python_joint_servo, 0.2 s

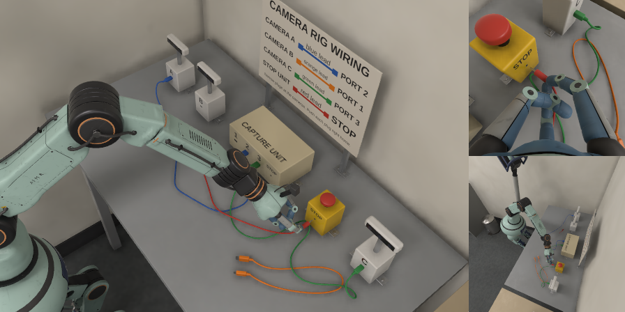R joints 23 35 93 94 -18 48, 582 -361 906, 44 -58 -68, -90 -28 -34, 13, tips 0 28 101, 7 4 145, -6 4 144. Torso joints 218. Base. Camera 54 -809 2010, 37 51 -77, 81 -59 0
arm.servo_j([0.409, 0.606, 1.622, 1.639, -0.321, 0.832])
arm.gripper.move(0.013)
arm.move_thumb(0.000, 0.028, 0.101)
arm.move_index(0.007, 0.004, 0.145)
arm.move_middle(-0.006, 0.004, 0.144)
torso.move(0.218)
base.move(0.000, 0.000, 0.000)

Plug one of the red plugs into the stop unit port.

arm.servo_j([0.404, 0.616, 1.598, 1.718, -0.334, 0.743])
arm.gripper.move(0.025)
arm.move_thumb(0.000, 0.028, 0.100)
arm.move_index(-0.016, 0.002, 0.130)
arm.move_middle(0.017, 0.001, 0.130)
